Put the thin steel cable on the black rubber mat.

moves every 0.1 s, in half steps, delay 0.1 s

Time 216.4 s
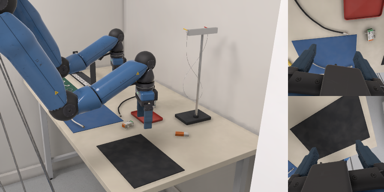C521 R502633527500600500524500403094e439599485 L468633638500600500524500403094e409600591

hold
B502502502
B507507507
B514513514
B520519521
B525525526
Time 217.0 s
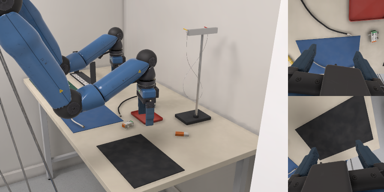C521 R505633534500600501527501404094e442599490 L467632645500600501527500404094e409600595

B528528529
B530529530
B529528530
B526526528
B522522524
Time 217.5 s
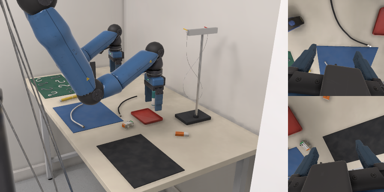C521 R512633570500600500538500408094e454599516 L463634675500600500538500408094e411600617

B518517519
B512511512
R499498496
hold
hold
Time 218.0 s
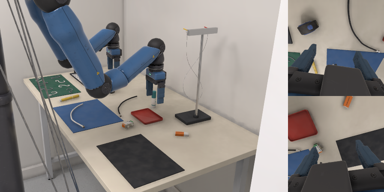C521 R514634585500600499543500409094e460599531 L460634688500600499542499409094e410600629

hold
hold
hold
R505492507501500496500 L512494500501502496500
R507482506504498491500 L524480493502504492500
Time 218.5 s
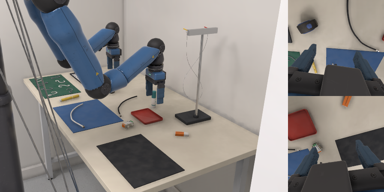C521 R514633584500600500542500409094e460599530 L460633687500600500542500409094e410600629

R511468506507496483500 L542464484501508484500
R516456509511496478500 L562452478502512478500
R523450517514494472500 L577446473501516474500
R526448522517494469500 L586446470502518470500
R525450526517494469500 L590446471502516470500
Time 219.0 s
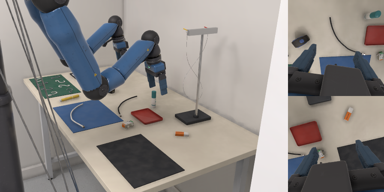C521 R519622587520597510546500411094e458600530 L476622681519598501531494405094e414599629

R525452526517494469500 L590446467500518469500
R526456524517494469500 L589450465500518467500
R524458523517494469500 L589452463500518467500
R524458523517492467500 L592452459499518467500
R523462525519492467500 L592454459498518469500
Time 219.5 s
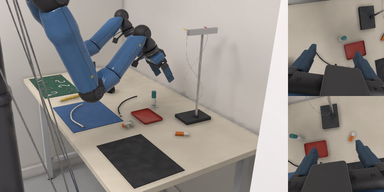C521 R526610594547584527551499414094e454602528 L501608672547588496512489401094e420596630

R523464525519492469500 L592456459498518469500
R522466525519492469500 L590458459499518467500
R522466525520494469500 L590458457499520467500
R520466524520492469500 L591460455498520469500
R520466524520492469500 L591458455496518469500
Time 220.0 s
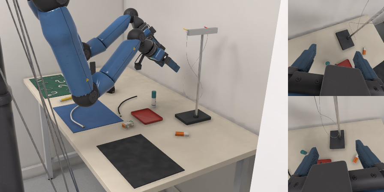C521 R532600602566561544557498418094e449604523 L527596660569571484490487401094e427592629

R518468522520492471500 L589458453496520469500
R518466522520490471500 L589458453496520469500
R518466522520490471500 L587458454496520471500
R514470519520492473500 L578462457497518473500
R511472517517494477500 L569464461497516475500
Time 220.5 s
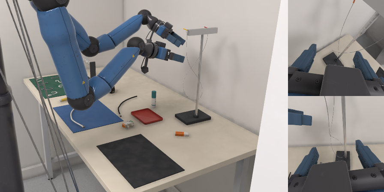C521 R537591608574531559563497422094e446605519 L551584647581548467468489406094e438585630

R506478511511494484500 L549474471498512481500
R503486507508496489500 L530484484498506489500
R502492502 L514492493
R500496500500500498500 L502498498500500498500
hold
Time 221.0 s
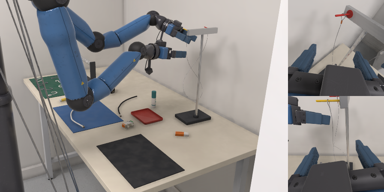C521 R539586610575518564565496424094e445606518 L561579641583538460460491409094e444580630

R498500500
hold
hold
R507500507502500500460 L507502497500500500460
R515502517502500502460 L514506493500502500460
R527506530502500502460 L527512485502502498460
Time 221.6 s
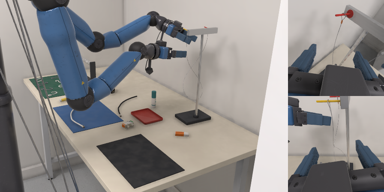C521 R540587611575517564565496424094e445606518 L562579641584538460460492409094e444580630

R537506540504500503460 L538518481
R542508543505500503460 L545520479502500498460
R543510541505500505467 L547518479504500499460
R538508536505500505500 L541518480504500499466
R529504528 L532514482
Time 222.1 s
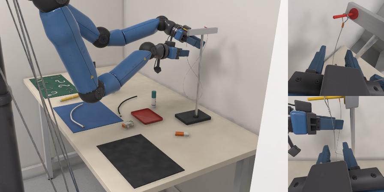C521 R550589622574518564565502424029e454602527 L574584635584538460459495409042e451574628

R519504518502500500500 L520510490502500498500
R510502510502500500500 L512504492
L505500495
R500498500
hold
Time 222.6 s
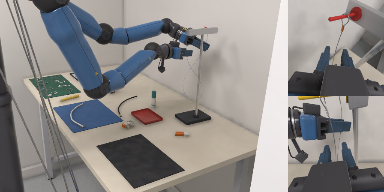C521 R554590626574517565565504424029e458599531 L578586633584537460458496409030e455570627

hold
R500500500
R500500500500500500471 L500500502500500500470
hold
hold
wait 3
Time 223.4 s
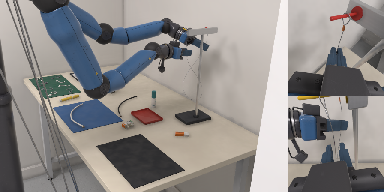C521 R555590626574517565565504424012e458599531 L578587633584537460458496409000e455570627

hold
R497498505 L497496505
R491494514 L491494513
R485492525 L485494525
R480492537500502502500 L478494538
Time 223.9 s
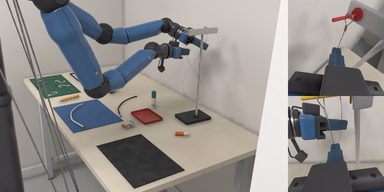C521 R554589628574517565565503424000e458599532 L577586634584537460459496409000e454570628

R476490546 L476490548
R472490547500498500500 L472492547500498500500
R470490535500488500500 L466490538500488500500
R468486516500478500500 L457490522500478500500
R466480489500472500500 L445486501500472500500
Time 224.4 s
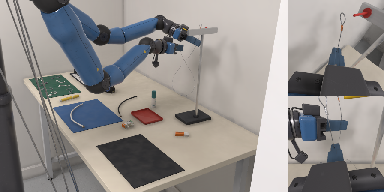C521 R547587639572518567567504426000e458597538 L570584646585538464462496407000e449574632

R462476468500468500500 L434482485500468500500
R459472453500466500500 L422480470500466500500
R457470442500466500500 L414480462500466500500
R456468436502466500500 L409480457500468498500
R456468434502466500500 L407480455500470498500
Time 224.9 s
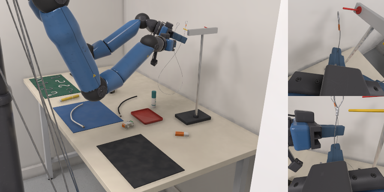C521 R537581630550518585586504449000e456601527 L551580642592538491492496400000e431593619

R459468432500468498500 L409480455500470500500
R459470430500470498500 L409482455500470500500
R460472435500472500500 L413482458500474500500
R463474441500474502500 L420484461500476500500
R472480456500480502500 L438488471500480500500
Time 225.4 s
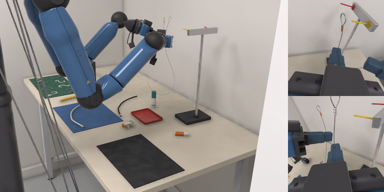C521 R525572611523517596597503476000e454604518 L525574630591537517520497402000e412604606

R481488472500488500500 L459492481500488500500
R491494486500492500500 L479498492500494502500
hold
L502500498
hold
